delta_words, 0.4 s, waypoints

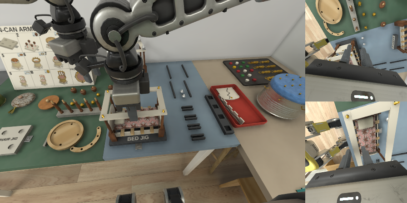R -52 268 201, 0 100 0, -11 0 99, 32. L -191 236 319, 0 100 0, 40 0 92, 29. Base. Head -6 49. Camera 444, 0 75 66, 100 0 0

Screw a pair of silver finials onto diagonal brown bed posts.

R right 16 up 35 away 18 cw 7 L right 53 down 9 away 30 cw 44 B500500500
